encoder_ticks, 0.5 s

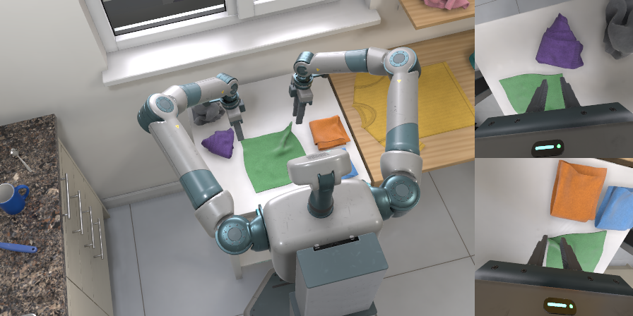R joints 103 26 -116 90 -66 68 146, 622 -108 859, -14 14 -98, -99 1 15, 33. L joints 111 22 -130 92 -58 61 142, 609 127 859, -15 -8 -99, 99 0 -15, 33. Torso joints 637. Base. Camera -530 254 2536, 52 -5 -85, -22 -97 -8
3216,2342,726,3068,1298,2818,3708,33,3312,2302,569,3100,1386,2738,3668,33,637,0,0,2048

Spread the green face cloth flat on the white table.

3245,2277,697,3085,1259,2839,3780,33,3336,2267,547,3125,1352,2730,3722,33,637,0,0,2048
